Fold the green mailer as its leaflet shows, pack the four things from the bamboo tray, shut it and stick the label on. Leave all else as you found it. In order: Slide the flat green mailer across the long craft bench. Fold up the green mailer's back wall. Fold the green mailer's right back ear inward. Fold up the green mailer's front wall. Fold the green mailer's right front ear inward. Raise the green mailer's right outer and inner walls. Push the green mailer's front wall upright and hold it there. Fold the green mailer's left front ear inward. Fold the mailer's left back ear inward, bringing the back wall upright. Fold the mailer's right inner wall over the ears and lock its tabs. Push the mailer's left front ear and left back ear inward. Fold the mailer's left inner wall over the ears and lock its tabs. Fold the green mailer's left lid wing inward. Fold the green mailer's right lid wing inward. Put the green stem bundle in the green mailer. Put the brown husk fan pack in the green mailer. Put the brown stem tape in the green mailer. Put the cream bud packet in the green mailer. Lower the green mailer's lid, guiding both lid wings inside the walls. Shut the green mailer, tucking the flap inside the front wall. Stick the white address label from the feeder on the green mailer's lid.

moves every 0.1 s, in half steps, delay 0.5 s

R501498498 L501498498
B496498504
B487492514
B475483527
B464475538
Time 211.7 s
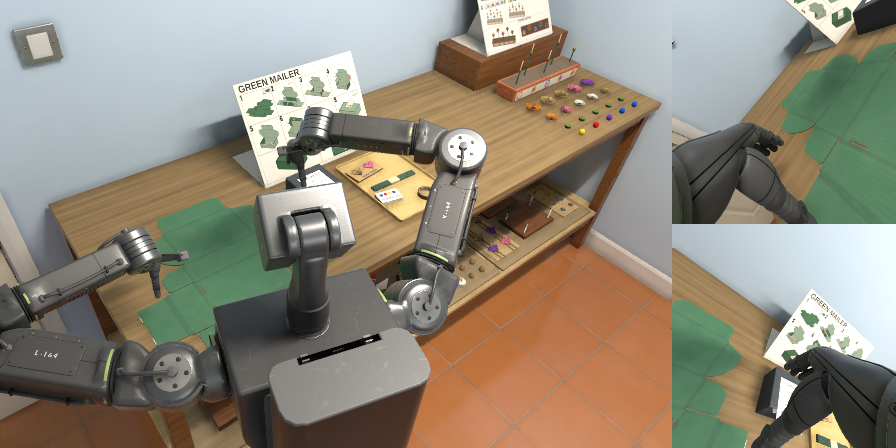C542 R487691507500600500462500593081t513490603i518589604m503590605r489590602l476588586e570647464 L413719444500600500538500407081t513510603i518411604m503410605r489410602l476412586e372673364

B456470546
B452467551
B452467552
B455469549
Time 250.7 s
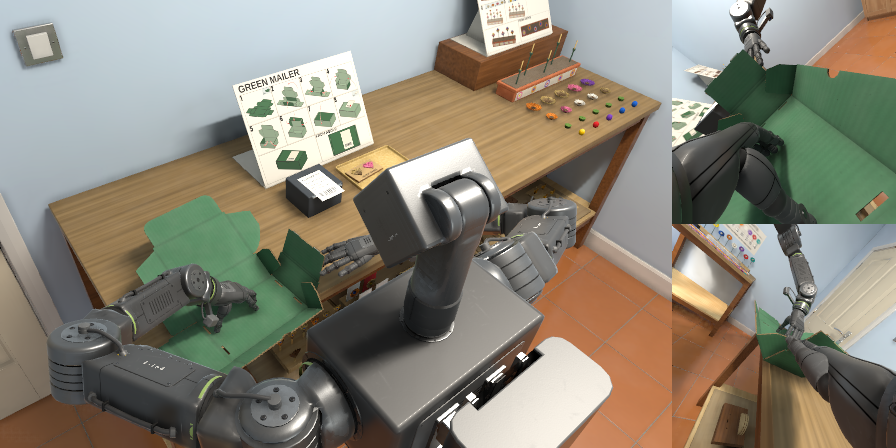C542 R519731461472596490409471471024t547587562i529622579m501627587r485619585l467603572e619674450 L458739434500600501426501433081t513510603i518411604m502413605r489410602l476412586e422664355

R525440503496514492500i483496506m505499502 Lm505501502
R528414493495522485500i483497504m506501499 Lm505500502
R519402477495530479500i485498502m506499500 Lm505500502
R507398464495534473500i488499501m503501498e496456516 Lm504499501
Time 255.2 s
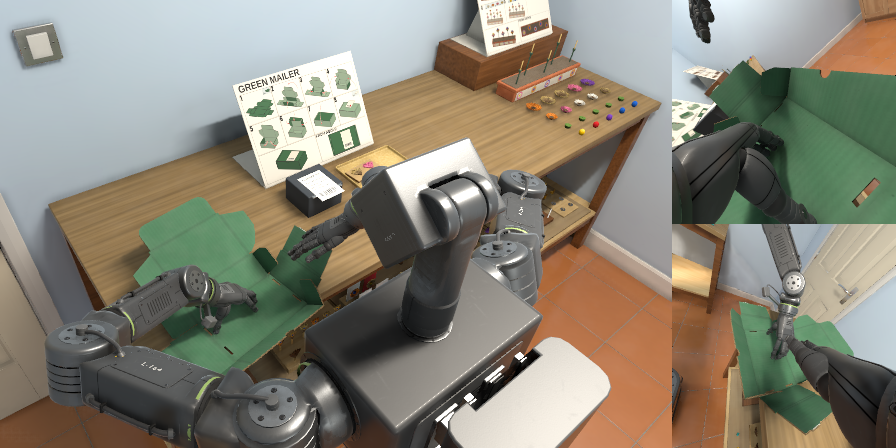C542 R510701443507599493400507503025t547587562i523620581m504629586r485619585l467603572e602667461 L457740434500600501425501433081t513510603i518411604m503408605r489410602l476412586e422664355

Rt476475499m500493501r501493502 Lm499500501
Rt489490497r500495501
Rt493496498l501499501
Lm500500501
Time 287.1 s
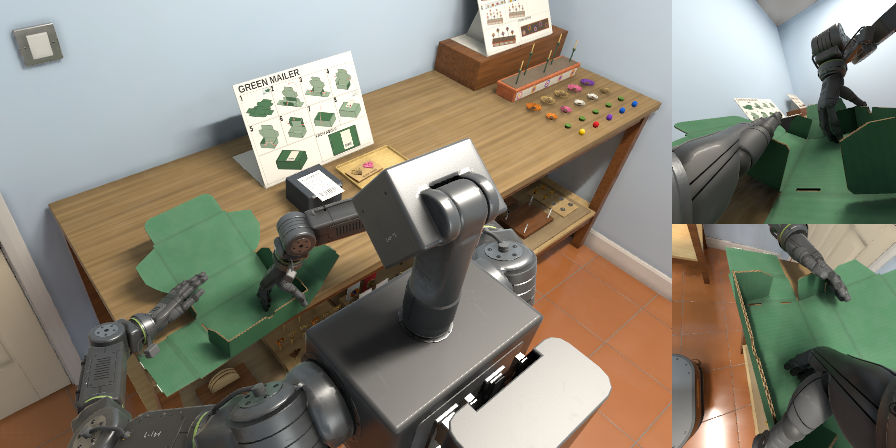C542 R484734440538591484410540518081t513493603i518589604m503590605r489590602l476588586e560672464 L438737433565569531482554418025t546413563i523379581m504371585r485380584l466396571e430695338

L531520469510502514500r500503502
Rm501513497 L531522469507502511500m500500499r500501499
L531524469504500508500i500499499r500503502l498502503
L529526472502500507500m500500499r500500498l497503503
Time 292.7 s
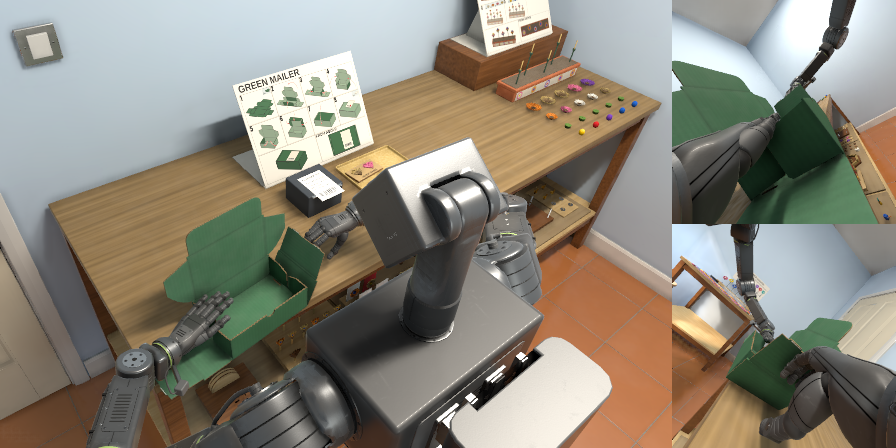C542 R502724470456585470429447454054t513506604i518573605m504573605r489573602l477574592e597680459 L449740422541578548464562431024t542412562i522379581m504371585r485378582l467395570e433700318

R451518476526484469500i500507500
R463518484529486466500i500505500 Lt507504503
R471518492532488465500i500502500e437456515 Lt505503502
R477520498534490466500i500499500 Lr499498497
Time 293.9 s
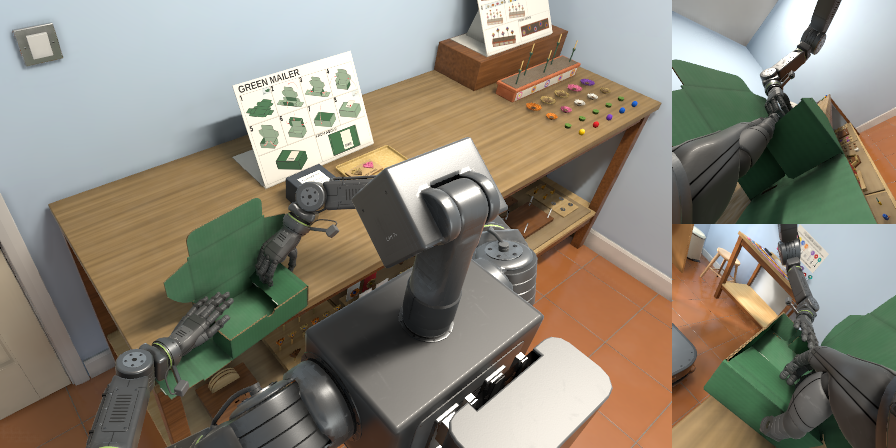C542 R480729457496600496429494429048t513509605i518569605m504570605r489569602l477571592e568671465 L449740422541578548464562431023t541411562i522379581m504371585r485379583l467398573e433700318

R506524507t500504500l500493500 Lt505502503r500501501
R506524507t500504500l500496500 Lt505503503r500500502
R506524507t500504500l500496500 Lt504502502l499506506
R506520507t500504500l500495500 Lt503503502r500502503l499506506
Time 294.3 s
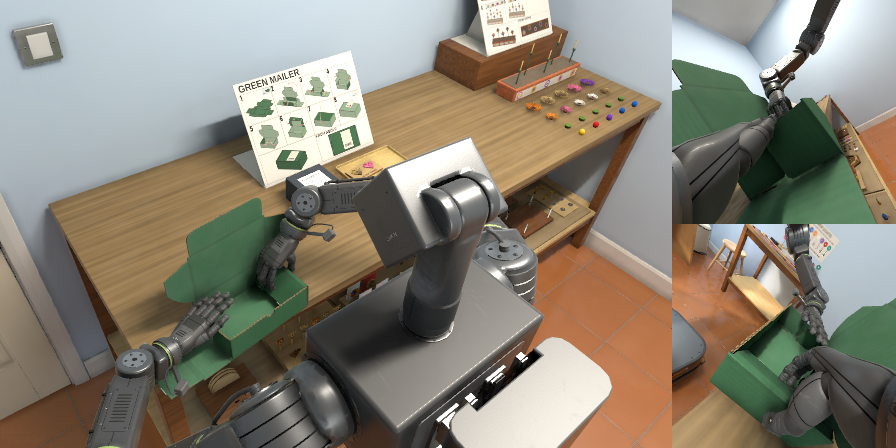C542 R481732457500600500429500429041t513514605i518566605m504569605r489563602l477567592e565670465 L449740422541578548463562430023t539411562i522379581m504371585r485377581l466399573e433700318

R506516507t500507500r500499500
R506510507t500504500l500500499 Lt505503503
R506506507t500504500 Ll499506506
R506502507t500500499i500499500l500506500 Lt506504503
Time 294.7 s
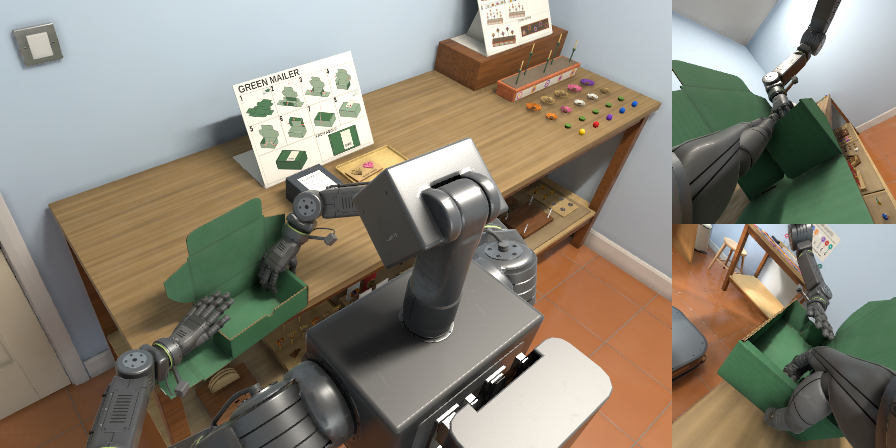C542 R482736458500600500429500429038t513519605i518567605m504570605r489564602l477561592e566673465 L449740422541578548463562431023t540410562i522379581m504371585r485376579l466398572e433700318

R506500507t501518494i500489499m500495500r500497499
R504498506t504533483i499479496m500489498r501495499
R503494503t506538476i499473493m500486497r501493499l500498500 Lt506503502
R502492501t505535477m500489497r501492499 L508524496t507503502
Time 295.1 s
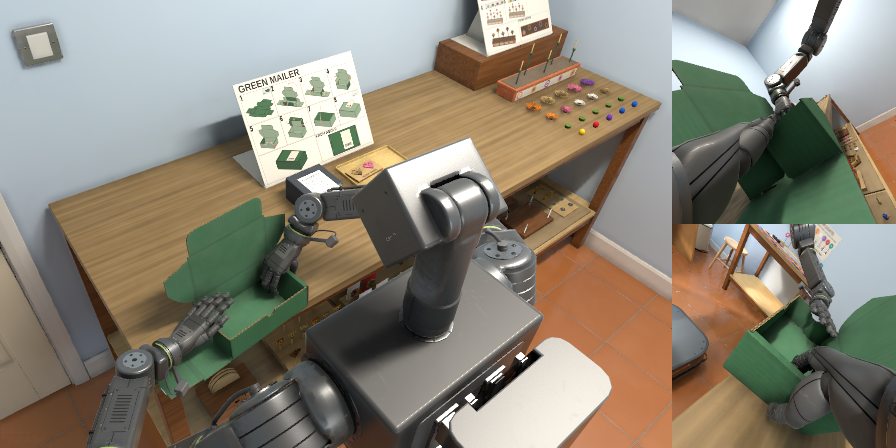C542 R482738459500600500430500429032t513524605i518567605m504570605r489564602l476560591e566674464 L449741422541578548463562431023t540411562i522379581m504371585r485379582l466398572e433700318

R498490499t505534478i500475493m500490498r500493499e499488504 Lt505502502
R495490496t505531479i500481493m500493498r500495499l500497500 Lt505502502l499506507
R494488493t505528481i499481493m500494499r500496499 Lt504502501
R494488493t505529480i499480492 Ll500506507
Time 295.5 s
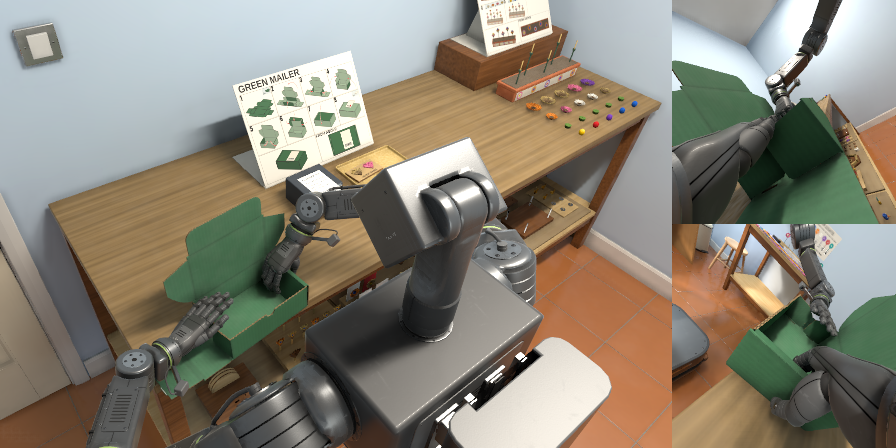C542 R483738460500600500430500429018t514533602i517563605m504564604r490564602l477564592e567674464 L449741422541578548463562431023t538411563i522379581m504371585r485379582l467397572e433700318

R495490496m500494499r500496500l501498500 Ll500506507
R495492496t505530479m500494498 Lt505502501
Rl500498500 Lt506502501l499507508
Rr500495499 Lt505502501
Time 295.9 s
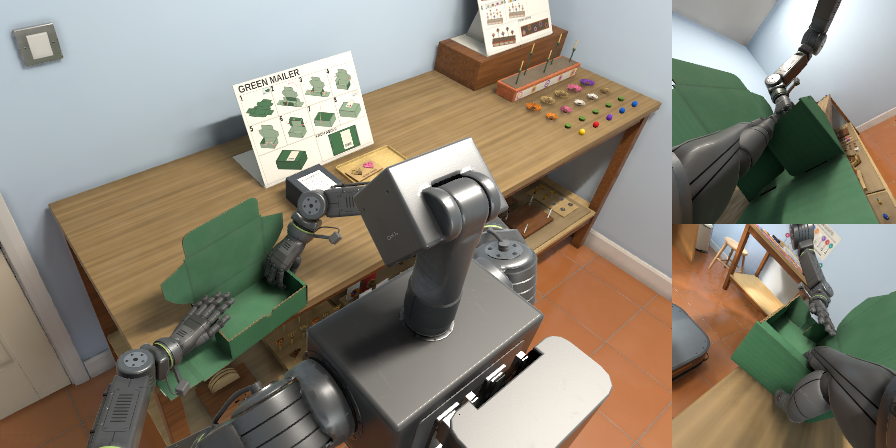C542 R484737461500600500429500429004t514540600i518555604m504556603r490557601l477561592e567673465 L449741422541578548463562431023t540411563i522379581m504371585r485379582l466395570e433700318

Rt504530479 Ll499508509
Lt504502501l499509510
Lt504502502
R496502494506500507500t502524485i497485494m500496498r500496499l500499500
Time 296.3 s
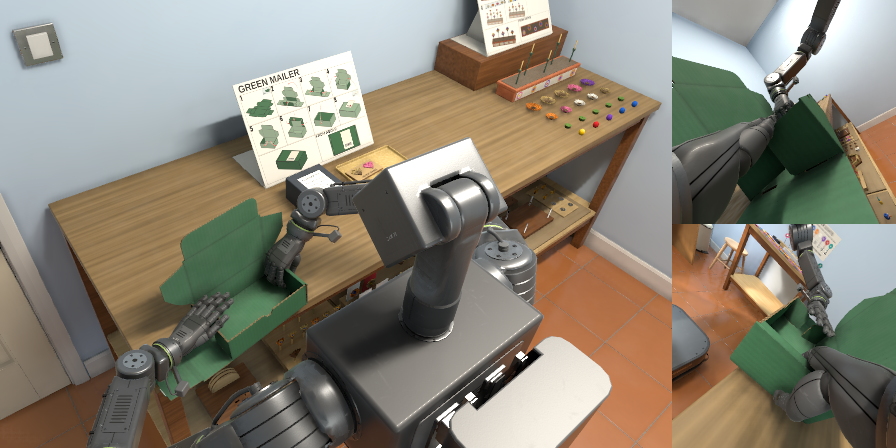C542 R484736460500600500429500429003t515539601i520554604m504556603r490556602l477559592e567672465 L449741422540578548464562431023t538411562i522379581m504371585r485379582l467395569e433700317

R498508495517500517500t501520490i497487496m500497499r500497499 Ll499509509
R498512493526500527500t500517492i498489497m500498499
R500514494531500533500t500514493i499491497m500499499r500498499 Ll498509509
R501514492532500535500t500513493i500492497 Ll498509509
R501512492534500536500t500513494i500493498m500500499
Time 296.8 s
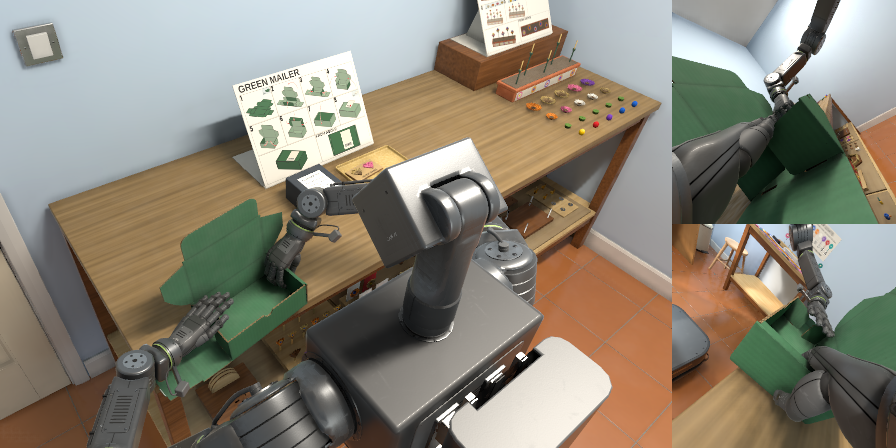C542 R484736460500600500430501429003t514539601i520554604m504555603r490555602l477558592e568672465 L449741422540578549463562431023t538410562i522379581m504371585r485379582l467395570e433700317

R501512492534500536500t500512495i500494499e541502498
R500514494533500533500t501513495i500493498m500499500l500498500
R500516494529500530500i500494498m500499501r501499500
R500520494525498526500
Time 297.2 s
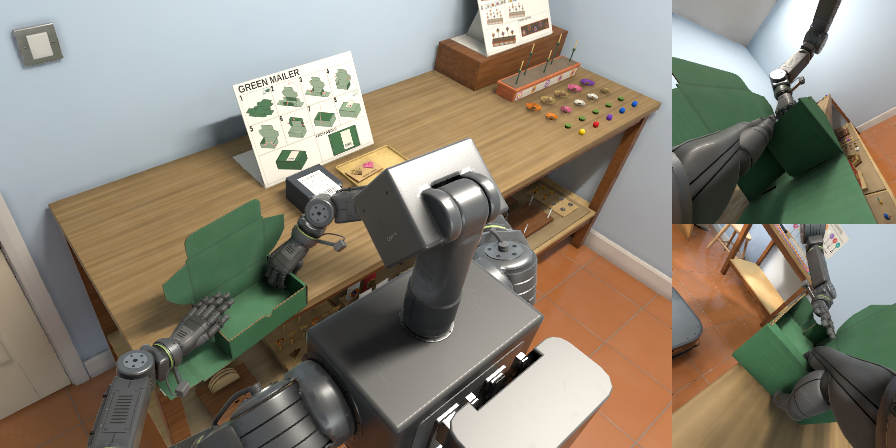C542 R484738460489598513429501429005t514538602i517554604m504556603r489555602l477557592e573672465 L449741422540578548463562431022t538410562i522379581m504371585r485379582l467397572e433700317

R502526494523498523500t502516493i499494499m500500501r500499500 Lt505502501l498509508
R501532496521496523500
R503532499518496520500i500496499r500499500 Lt506502501l498508507
R504534501513496516500r500499500
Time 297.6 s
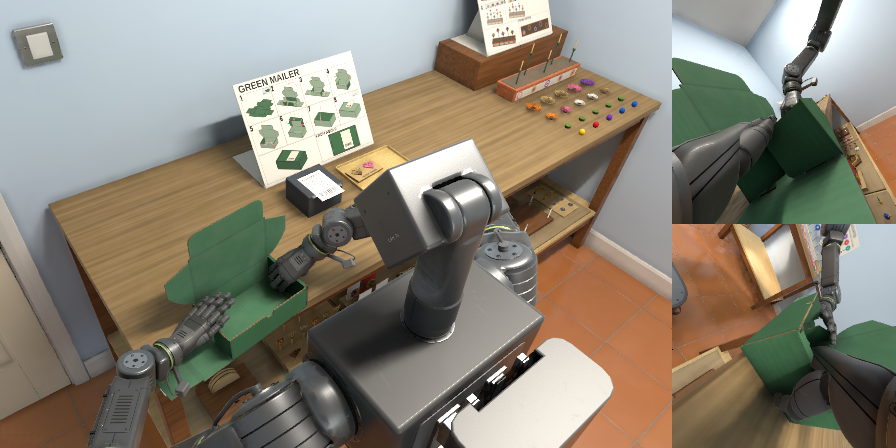C542 R484739460468588534429501430006t513536603i518554604m504556603r489555601l477556592e582673465 L449740422540578548463562431022t537410562i522379581m504371585r485379582l467397572e433700317

hold
Rr500499500 Lt506503502l498506506
Ll498506505
R502534505r500499500 Ll498506506
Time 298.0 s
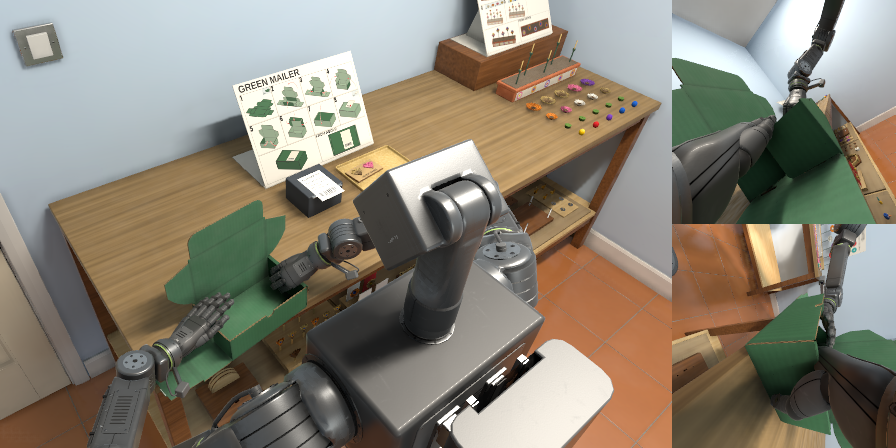C542 R483738459460581543428501431007t514534604i517551604m504556604r490554602l477556592e585675464 L449740422540578548463562431022t537410562i522379581m504371585r485379582l467398573e433700318

Lt506503503l498506506
R502530505509494512500t501513495i500498499 Ll498506506
R501516504505494508500t500503499i500499500 Lt505503503l498506506
R499506504504494508500t500499500i500501500m500501500r500501500l500501500 Lt505503502
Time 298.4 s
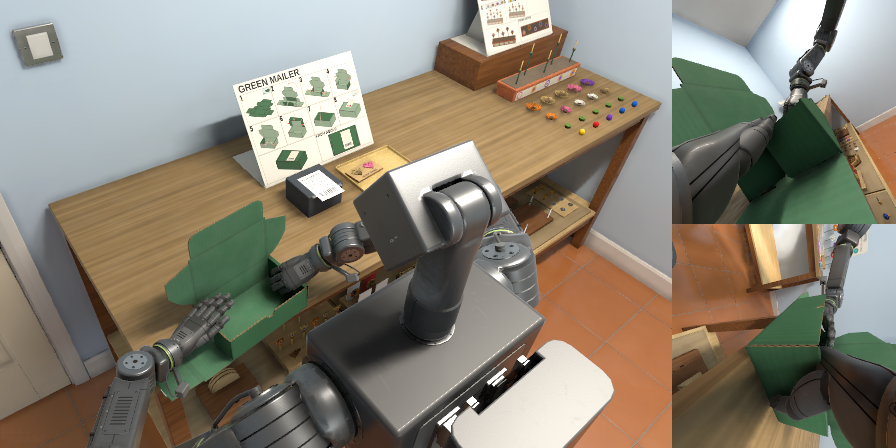C542 R483738459459579545428502431008t514533604i518550604m504556604r490553601l477556592e586677463 L449741422540578548463562431022t538410562i522379581m504371585r485379582l467398573e433700318

R499504504504494508500t501499500i500502500m500502500r500502500l500502500 Ll497506506
R501498504500496506500t501499500i500503500m500503500r500503500l500503500 Lt505504502
R501482504491496495500t500499499i500503500m500503500r500504500l500503500 Ll497506506
R501462503480498484500t499491499i500508501m500507500r500507500l500507500 Lt505503502
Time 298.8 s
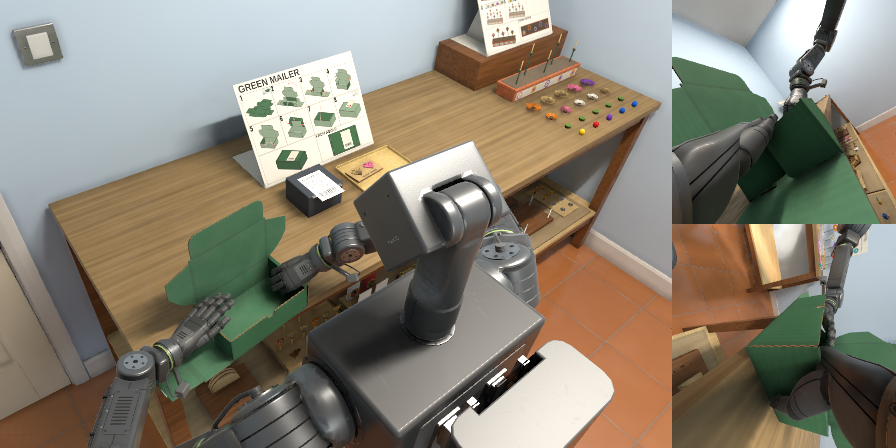C542 R484738459459580544428502430008t513532604i518550603m504556604r490552601l477556592e586676463 L449741422540578548463562431023t541411562i522379581m504371585r485379582l467397572e433700317

R499444502472498477500t499483500i500514502m500513501r500512501l500510500 Lt507503502
R499438497467500473500t499481500i500518501m500516501r500513501l500513500 Lt506502502l496507506
R497436497464500472500i500512501m500510501r500510500 Lt504502502
R497436497461500473500i500505500m500503500 Lt502502502
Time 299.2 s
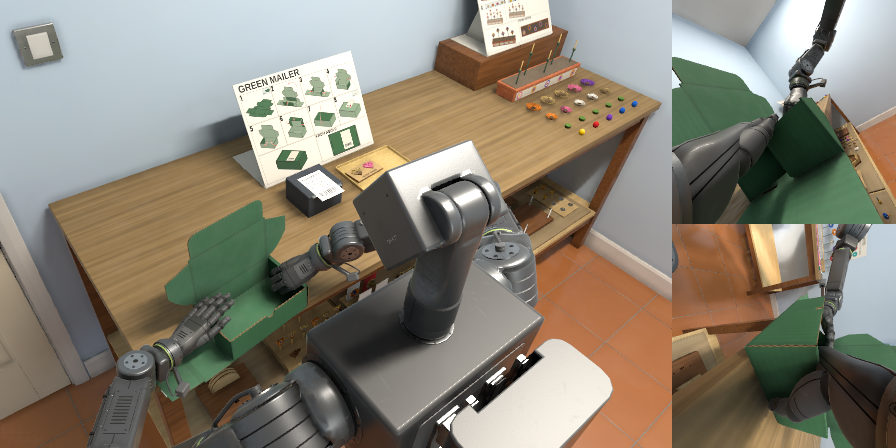C542 R483738459458580543429501429013t514529605i518552604m503557604r490554601l477557592e586676464 L449741422540578548463562431023t540411562i522379581m504371585r485379582l467397571e433700317

R496436499460500475500t500497500m500498500e472470507 Ll497507507
R496442499465502479500i500499500m500497500e473478505 Lt502502502
R496460499476500485500m500497500e480484503 Lt502501502
R496482499488500491500 Ll498506506
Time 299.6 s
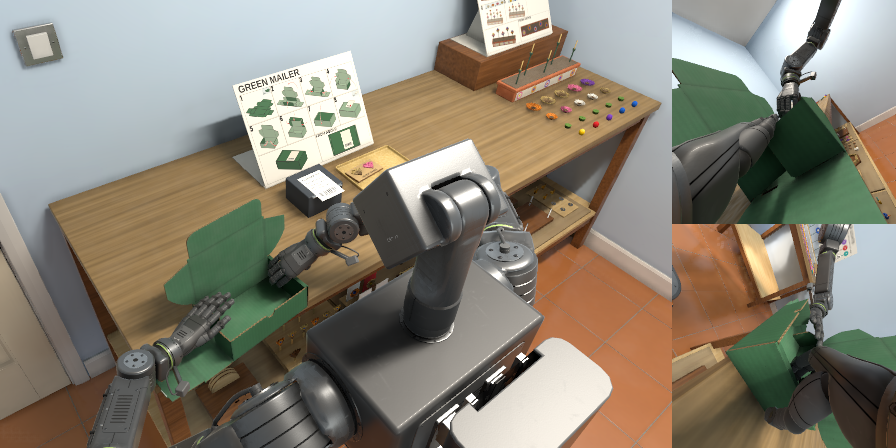C542 R484731459468589531430500429041t513515605i518566605m503570605r490566602l477569592e583667466 L449741422540578548463562431024t541411562i522379581m504371585r485379582l467397571e433700317

hold
Lt502502501
Lt501502501l498507507
R500500500 Lt504503502
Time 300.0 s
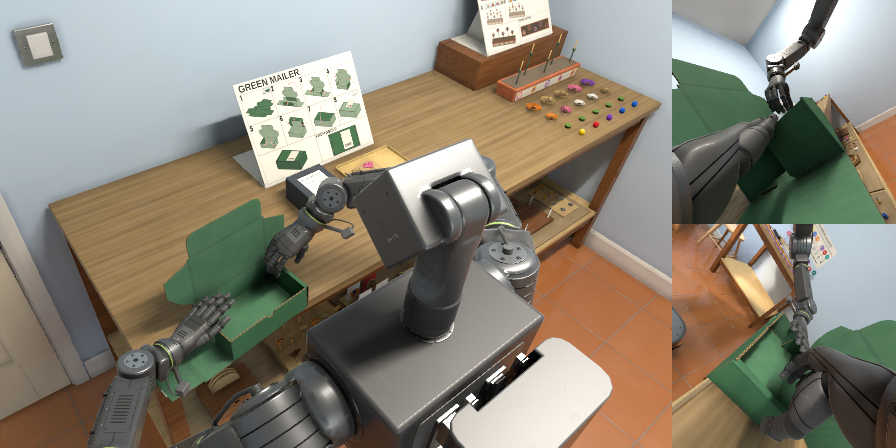C542 R484719458483598508429494430051t513508604i518571605m503572605r490571602l477573592e578662467 L449741422540578548463562431023t540411562i522379581m504371585r485379582l466397571e433700317

Lt505502502l499507508
Lt505502502
L504514495
L504488482492494493500t503502501l498510510
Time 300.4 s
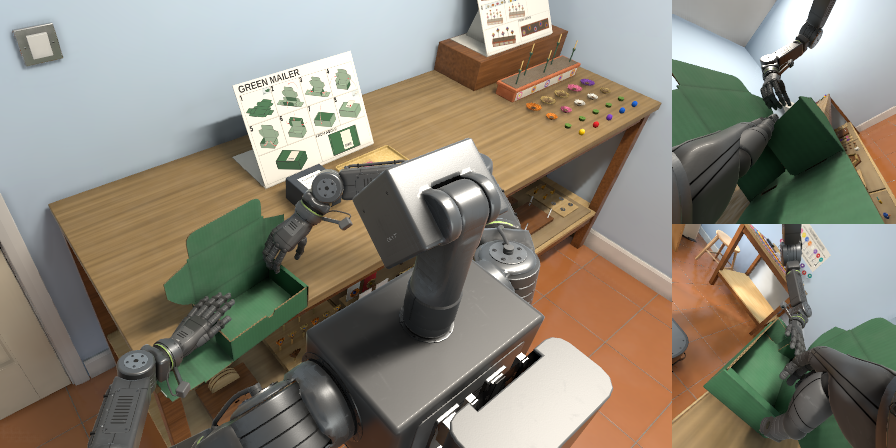C542 R484718458486599505429493430050t513508604i518571605m503571605r490571602l477573592e577662467 L449741422540578548463562431023t539411562i522379581m504371585r485379582l466396571e433700317

L505464470488490491500t504502501l498510510e478462460
L505448453482488496500t503501500l499509508e467436445
R494498487t500496500i500504500m500504500r500504500l500502500 L505442440478488503500t502500499l499505504e457412442
R471500457496500501500t500491500i500509500m500510500r500509500l500506498 L507444430472490511500t502499499l502496497
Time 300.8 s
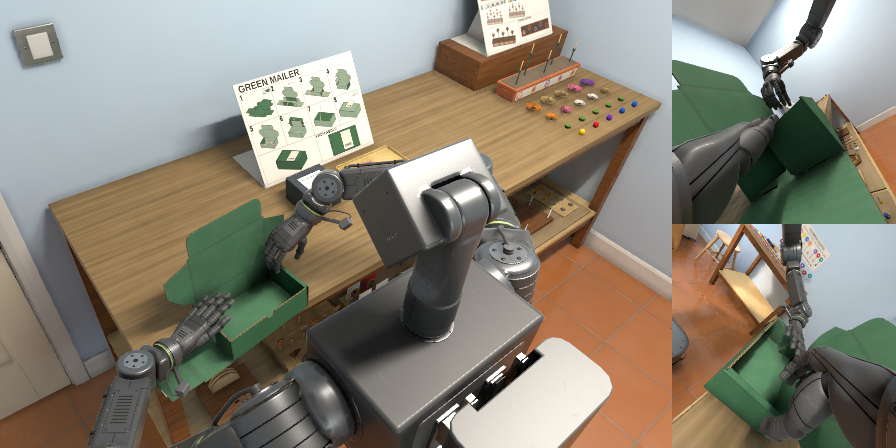C542 R484717457486599505429493430050t513508604i518571605m503571605r490571602l477573592e577662467 L449741422540578549463562431023t540411563i522379581m504371585r485379582l466394569e433700317

R444502426490500498500t500490500i500510500m500510500r500510500l500508497 L505448427469490514500t502500499l502494495
R424504406488500498500 L504450425469490516500t502500499l502494495
R418504399488500498500e408506490 L502456420469490516500l501497496
R418502398488500498500e406506485 L497472409474492514500l500497497
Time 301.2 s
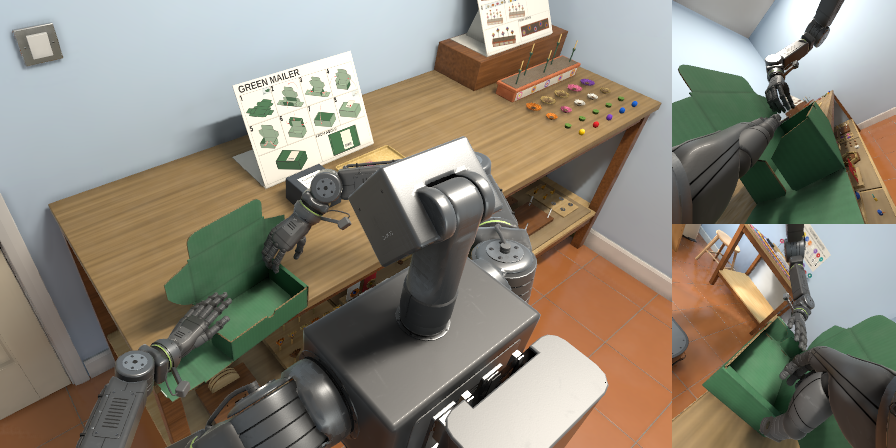C542 R484718458486599505429494430052t513507604i518571606m503571605r490572602l477574592e577662467 L449734415538581544468556424025t543413564i522379581m504371585r485379582l465405579e428691309

R420500398487500500500e403504479 L492488399478494509500t501500500l500498497
R424502404487498500500 L489498391478496507500l500498497
R433504416490500498500 L487502389481496506500
R448508434492500499500 L487504389481496506500
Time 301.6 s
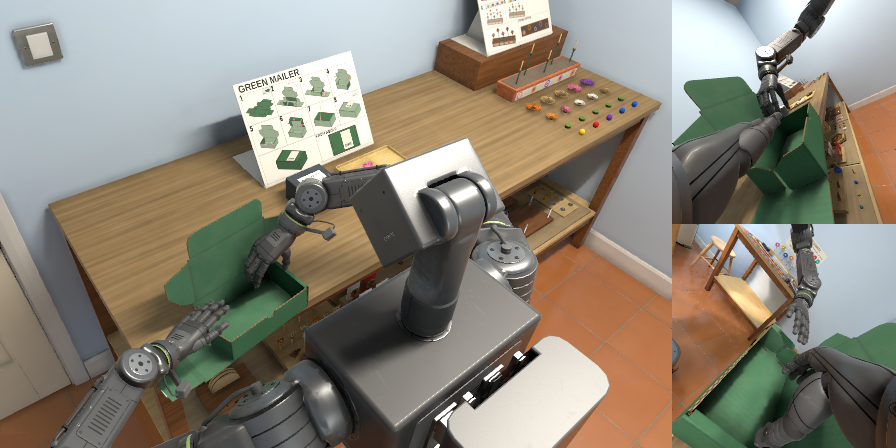C542 R472718444488599499429491431071t513497604i518581606m503581605r490582602l477580590e565663467 L449726402527591530469538413025t546412562i522379581m504371585r485379582l466398574e423672300

R462516452494500500500 L487504389481496506500
R481534472 L487502389478496507500
R492558486 L490502400481498506500
R501586496e490552481 L494502434486500503500
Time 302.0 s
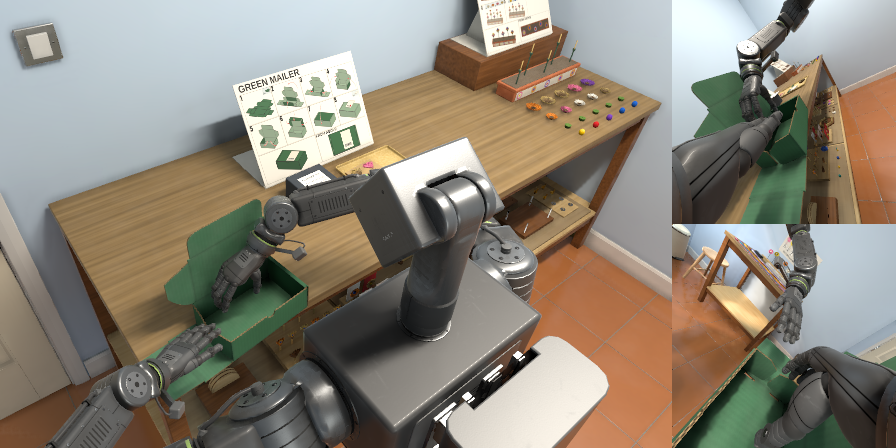C542 R459719427489599492429487431071t513497604i518581606m503581605r490582602l477581589e550664463 L447724384521596520471525408025t547413562i522379581m504371585r485379582l467398573e426659287

R503600499e493558478 L499502468493500502500
R504584501e494548481
R504558499t500504500i500497500m500496500r500496500l500498501e497534486 L501500498
R506530502t500508501m500498500r500494500l499499500
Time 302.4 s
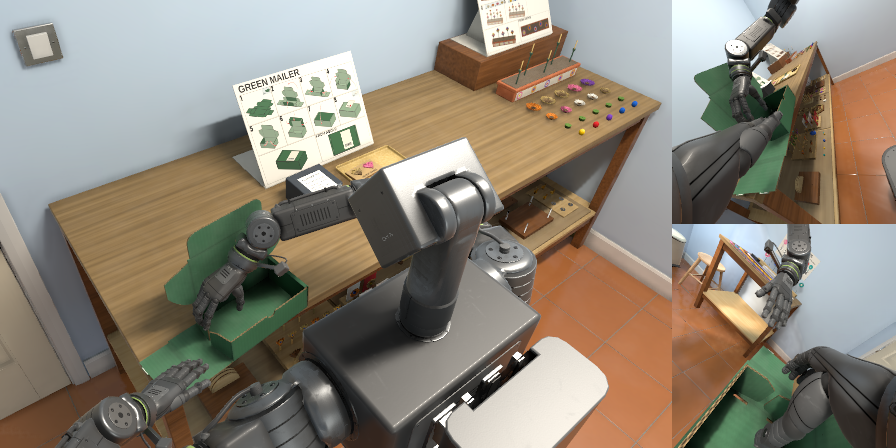C542 R454724421490599489429485431072t513497604i518581606m503581605r490582602l477581589e544668460 L444725365517598509473514405025t547413562i522379581m504371585r485379582l467398574e433647277

R509516503t500510501i500496500m500498500
R509516505t500511501i500497500m500498500r500496500l500499500
R508516507r500497500l500499500
R508516507t501509500i500498500m500497500r500497500
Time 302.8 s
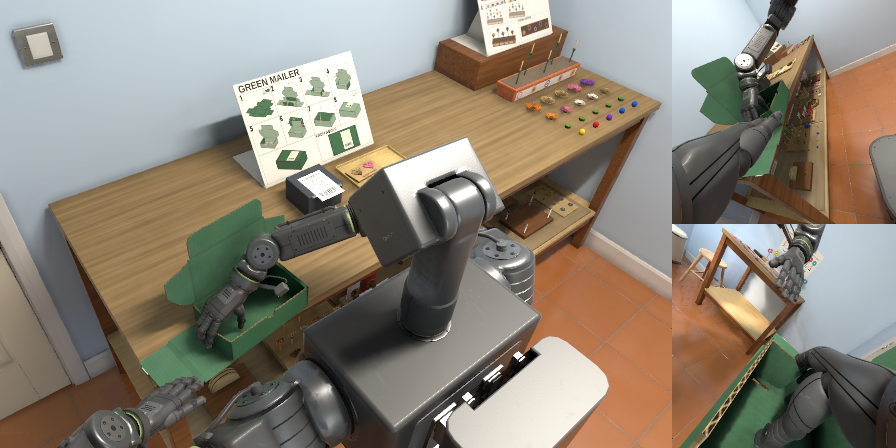C542 R454737421490599489429485431071t513497604i518581606m503581605r490582602l477581589e543676457 L444725361516598507473511404025t547413562i522379581m504371585r485379582l467398574e435645275

R509518505t501509500i500497500m500497500r500497500l499500500
R509516505t500508500i500497500m500497500r500497500
R509516503t500508500i500496500m500496500r500496500l499501500
R508516503t500508500i500496500m500496500r500496500
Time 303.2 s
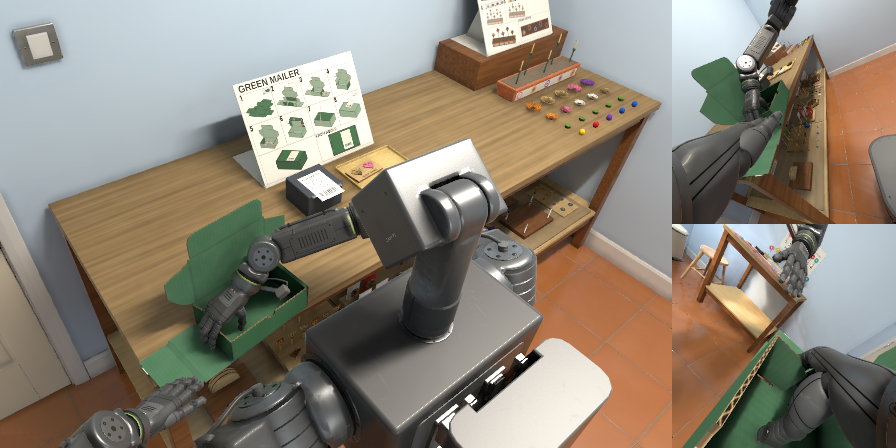C542 R454738422491599491429487431063t512502604i518576605m504577605r490575602l478576591e543676457 L444725361516598507473511404025t547413562i522379581m504371585r485379582l467398574e434645275

R508516503t500508500i500496500m500496500r500496500
R508516503t500508500i500496500m500496500r500496500
R509516503t500508500i500496500
R509516503t500508501i500496500m500497500r500497500
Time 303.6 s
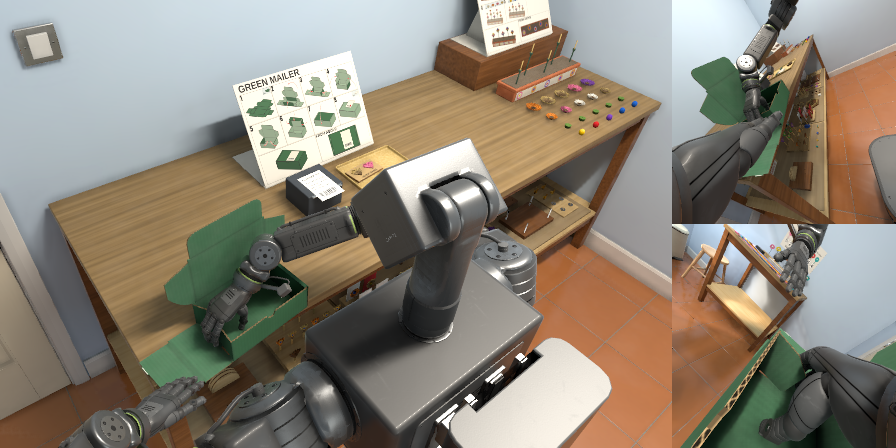C542 R455738423491599491429487431054t513507604i518573605m504574605r490571602l477574592e544676457 L444725361516598507473511404025t547413562i522379581m504371585r485379582l467398574e434645275

R509516503t500508501i500496500m500497500r500497500
R508518503t500508500i500496500m500496500r500497500
R506518502497500501500t500509499i500495499m500496499r500497500
R504520499504500495500t500510499i500495499m500496499r500497500
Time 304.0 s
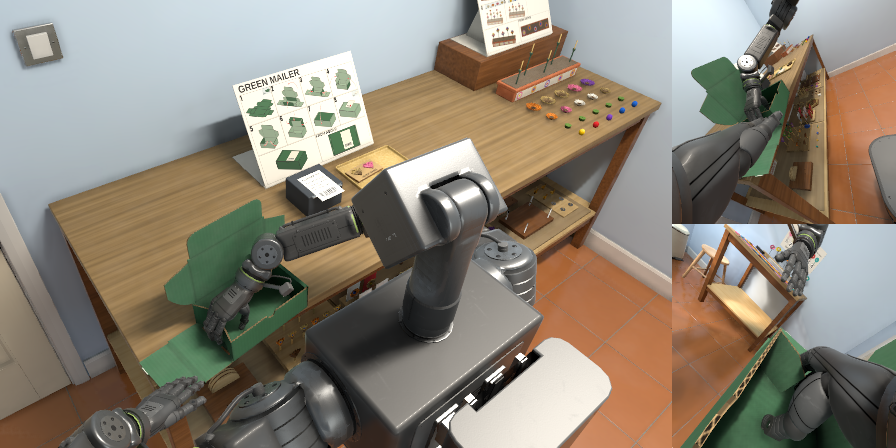C542 R456738424491599491429487431046t513511604i517569605m504569605r490566602l477575592e544676457 L444725361516598507473511404025t547413562i522379581m504371585r485379582l467398574e434645275

R501520496510500489500t500511498i500495499m500496499r500497500
R498520493514500486500t500511499i500496500m500496500r500497500
R496520492514500486500t501512498i500496499
Rt501513498i500496499m500497500r500498500l500499500
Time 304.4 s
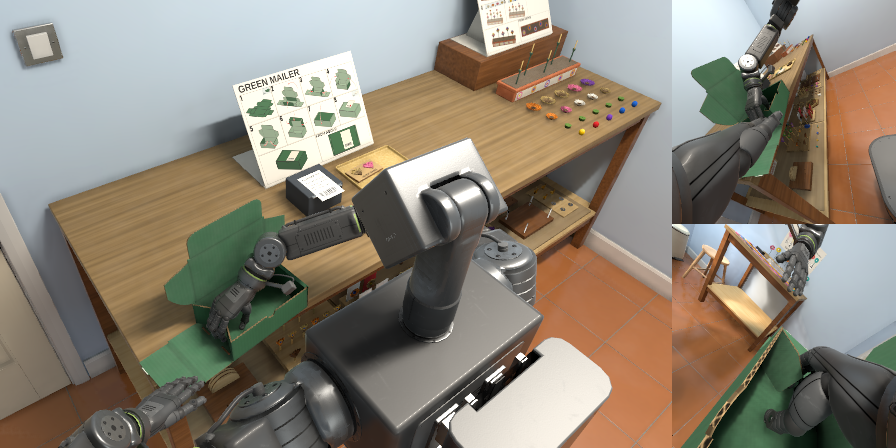C542 R457739425490599491429487431036t513517604i517564605m504565605r490563602l477575592e546676458 L444725361516598506473511404025t547413562i522379581m504371585r485379582l467398574e434645275

R499518496504500495500t501515497i500495499r500498500
Rt501516497m500497500r500501500
Rt501514497i500495500m500497500l500499500
Rt499488503i500506502m500504502l500497500
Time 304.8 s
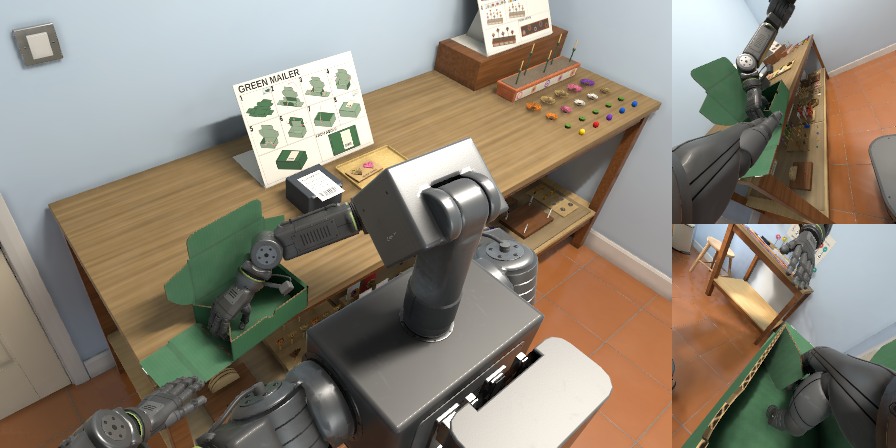C542 R458739425498600498428498431027t513520603i517558604m504560604r490559602l477575592e542673457 L444725361516598506473511404025t547413562i522379581m504371585r485379582l467398574e434645275

Ri500508503m500506503l500488500
Rt499485503i500510503m500507503l500488500
Rt499485503i501510503m499507503l500490499
Rt499485503i501510503m499507503l500492498
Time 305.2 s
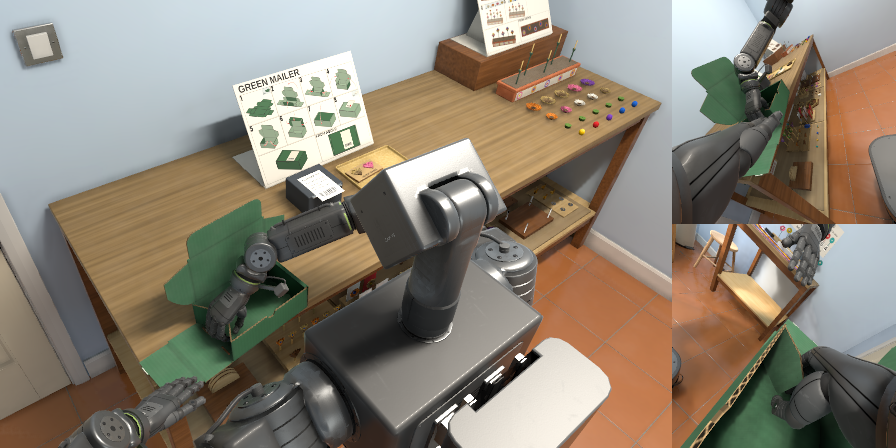C542 R456740424500600500428500431006t514535600i517553602m504554603r490559602l477574592e540672457 L444725361516598507473511404025t547413562i522379581m504371585r485379582l467398574e434645275

R500500500500500500500t498485503i501511503m499508503
Rt498485503i501512503l500496499
Rt498486502i501511503m500507503
Ri500507501l500499500
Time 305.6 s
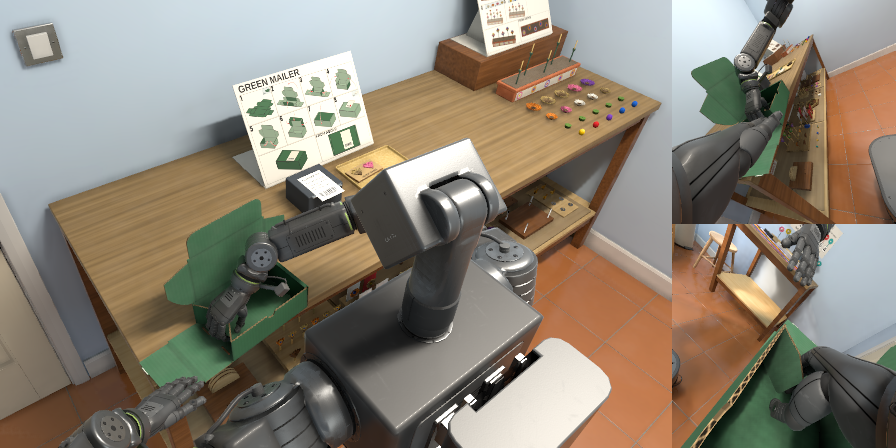C542 R457740424500600500428500431017t514527602i517555604m504557604r490560602l477561592e541672457 L444725361516598507473511404025t547413562i522379581m504371585r485379582l467398574e434645275

Rt499495500m500503501l500501501
Rt500505499l500502501
R504508499t501509499i500502499m500502500l500502501
R508516496t501509499i500501499m500501500l499503500
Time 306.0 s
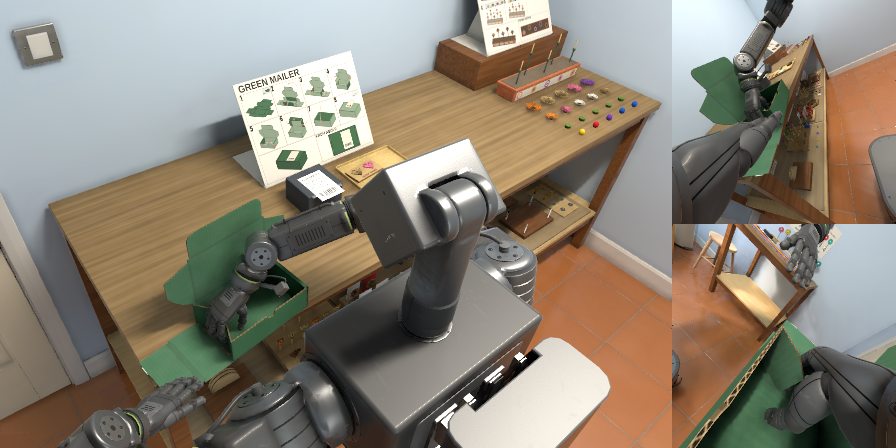C542 R457739424500600499428499431033t513516605i518562606m503561606r490560602l477556590e541672457 L444725361516598506473511404025t547413562i522379581m504371585r485379582l467398574e434645275

R512524496501498498500t501507499i500500499l499503501
R512524496t501507499i500498499m501500500l499503501
R510524497501498498500t502508499i500497500m501499500l499503501
Rt503509499i500495500m501498500
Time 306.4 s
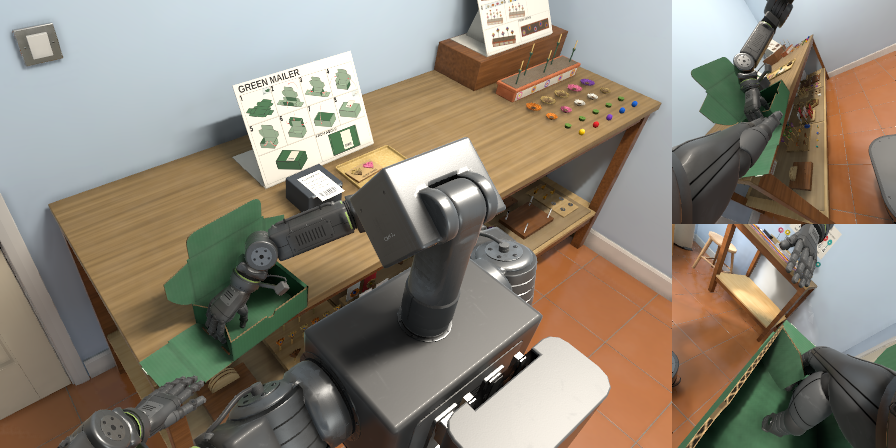C542 R457739424499600499428499431037t512514605i518564607m503562606r490560602l478557591e541672457 L444725361516598506473511404025t547413562i522379581m504371585r485379582l467398574e434645275

Ri500494500
Rt504510499i500493500m500497501l500501500
Ri500492500
Rt505512499i500491499l501500500
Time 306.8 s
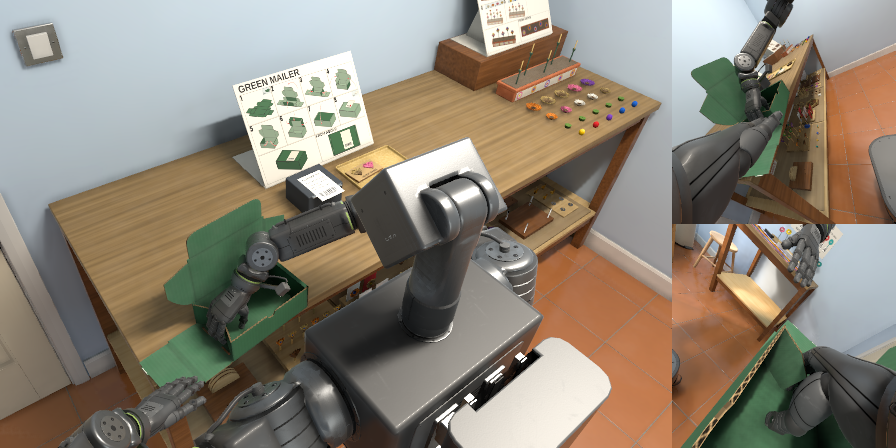C542 R457739424499600500428500431036t510515604i518565605m503563605r490560602l477561592e541672457 L444725361516598507473511404025t547413562i522379581m504371585r485379582l467398574e434645275

R509524499t505511499i500491499m500498500l501499500
Ri501491499 L501496503
Rt505510499i501491499
Ri501490499l500499499
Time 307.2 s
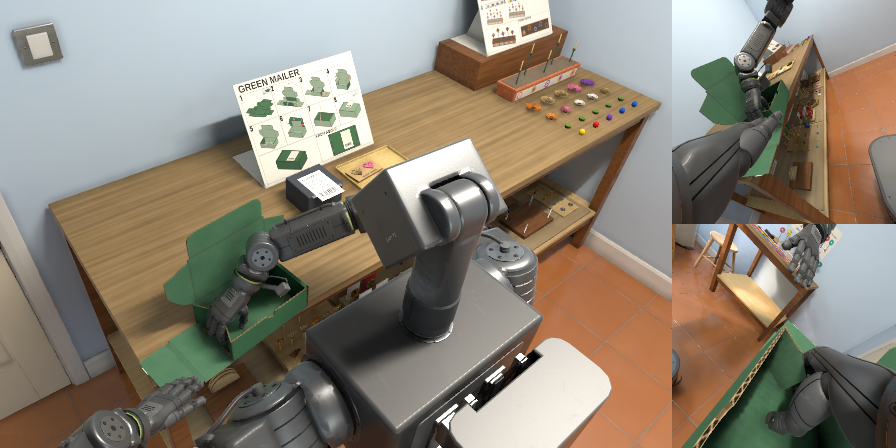C542 R457739424499600500428499431035t510516604i517565606m503561606r490560602l476563592e541672457 L444725361516598507473511404025t547413562i522379581m504371585r485379582l467398574e434645275

Rm501498500
Rt506510499 L502500501
Ri500490498
Rt506509499
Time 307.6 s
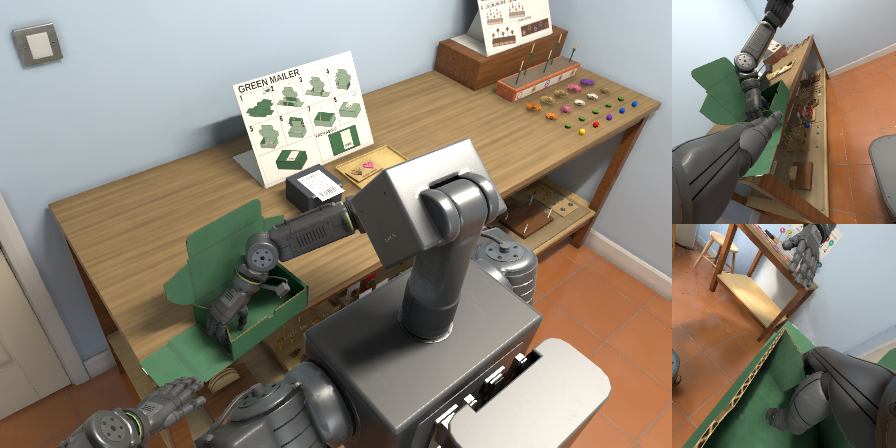C542 R457739424499600500428499430030t511519604i517562606m503560606r490560602l477562592e541672457 L444725361516598507473511404025t547413562i522379581m504371585r485379582l467398574e434645275

Ri500489498m499501500l499500501
hold
Ri500498500
R499500502500500500500t507507499i500501500
Rt507506499i500503500
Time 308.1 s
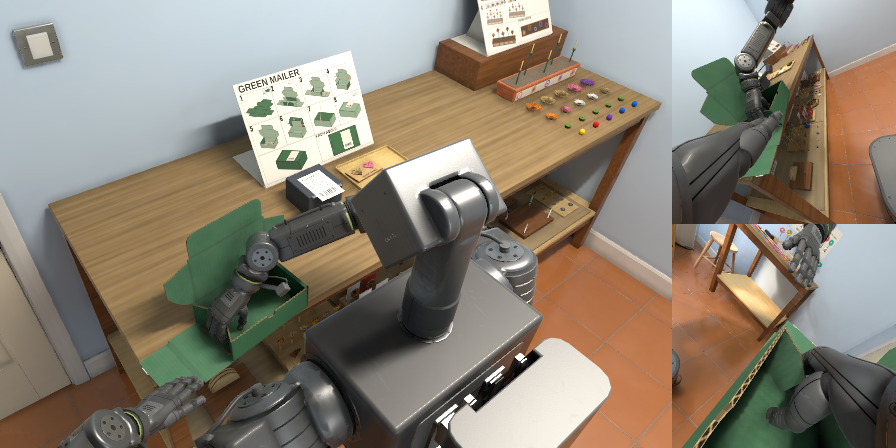C542 R457739424499600500428500431027t511520605i518560606m504558605r490560602l477561591e541672457 L444725361516598507473511404025t547413562i522379581m504371585r485379582l467398574e434645275

Rt507505500i500504501
Rt499497501i500505501
R504500499t496494501i500505501
Rt495493501i500506501
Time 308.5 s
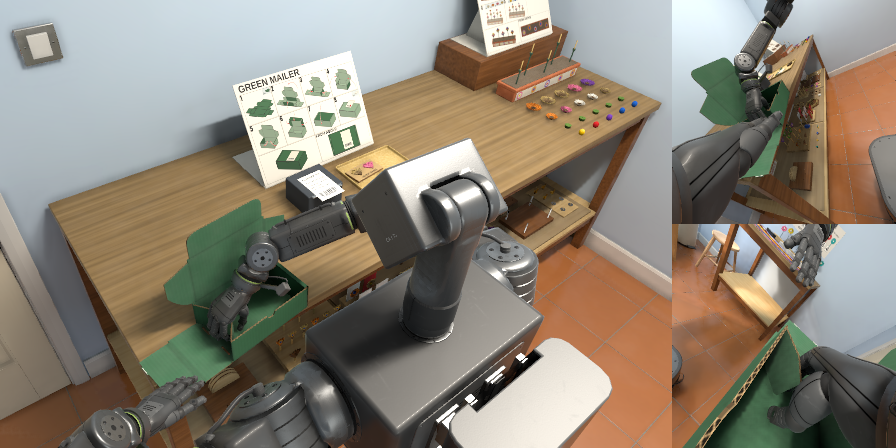C542 R458739424500600501428501430022t511521604i518552604m504560605r490560602l477562592e541672457 L444725361516598507473511404025t547413562i522379581m504371585r485379582l467398574e434645275

R504506499t496494500i500505501m500502501
R507514498497502501500t496495500
R509518499t497495500i500504501
hold
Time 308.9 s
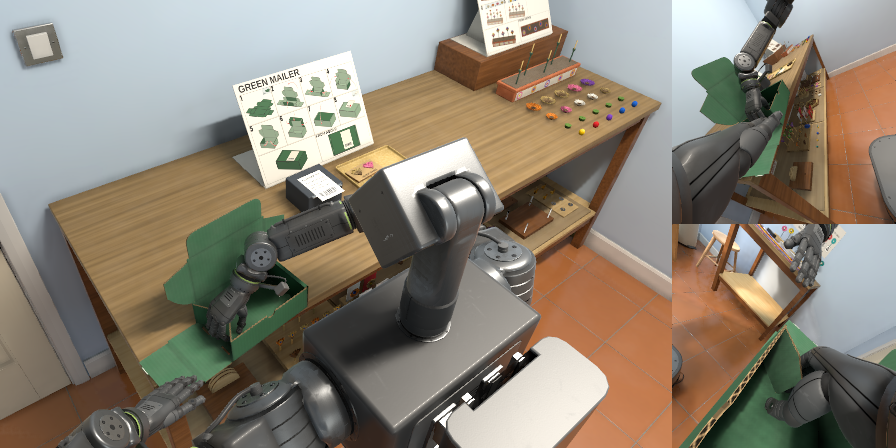C542 R457739424500600501429501430018t518526604i518555605m503558605r490560602l477562592e541672457 L444725361516598506473511404025t547413562i522379581m504371585r485379582l467398574e435645275

Ri500505501l501500499
Rt498495501
Ri501505501
Rt498494501i501506501
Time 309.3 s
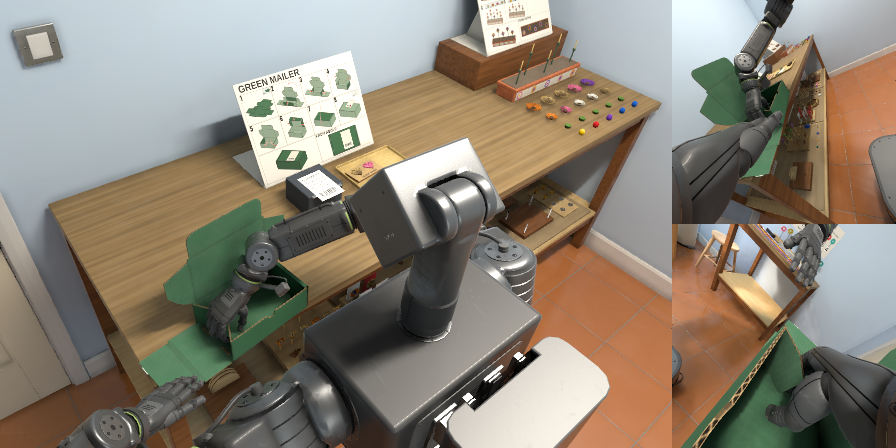C542 R457739424499600500428500431025t513521604i517558605m503559605r490560602l477562592e541672457 L444725361516598507473511404025t547413562i522379581m504371585r485379582l467398574e435644275

Rm500502501 L502510501
Rl499500501 L499550504506506496500
Rt498493501 L498594506512510491500
Ri502506501 L497624508517510487500
